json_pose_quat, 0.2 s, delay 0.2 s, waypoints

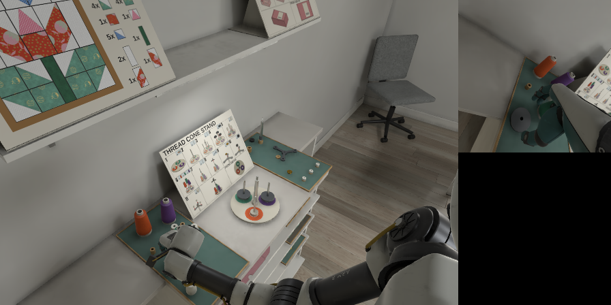R 587 -204 62, 0 0 -100, 92 -40 0, 67, tips 15 6 124, 24 88 126, 6 87 125, -10 40 66, -21 39 60. Base. Camera 146 213 941, 39 -70 -61, -87 -49 1
{"arm": {"position": [0.587, -0.204, 0.062], "rotation": [0.002, 0.837, 0.547, 0.000], "gripper": 0.067, "thumb": [0.015, 0.006, 0.124], "index": [0.024, 0.088, 0.126], "middle": [0.006, 0.087, 0.125], "ring": [-0.010, 0.040, 0.066], "little": [-0.021, 0.039, 0.060]}, "base": [0.000, 0.000, 0.000]}

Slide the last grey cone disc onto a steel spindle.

{"arm": {"position": [0.586, -0.199, 0.042], "gripper": 0.068, "thumb": [0.015, 0.005, 0.124], "index": [0.024, 0.089, 0.126], "middle": [0.006, 0.088, 0.125], "little": [-0.021, 0.039, 0.059]}, "base": [0.000, 0.001, 0.000]}
